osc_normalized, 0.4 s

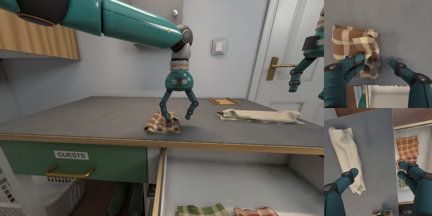R 542 -382 313, 1 1 -100, -99 12 -1, 84, tips 0 -51 146, 12 50 146, -12 50 146. L 576 -24 217, 1 -2 -100, -4 -100 2, 52, tips 0 33 145, 12 -36 147, -12 -36 147. Base. Head 4 17. Camera 192 7 360, 95 7 -29, 7 -100 0

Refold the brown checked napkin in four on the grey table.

[0.000, 0.000, 0.000, 0.000, 0.000, 0.000, -0.32, 0.000, 0.000, 0.000, 0.000, 0.000, 0.000, 0.000, 0.000, 0.000, 0.004, 0.033, 0.206, 0.000, 0.000, 0.000, 0.23, 0.000, 0.000, 0.000, 0.000, 0.000, 0.000, 0.000, 0.006, 0.001, 0.000, 0.000, 0.000, 0.000, 0.000]
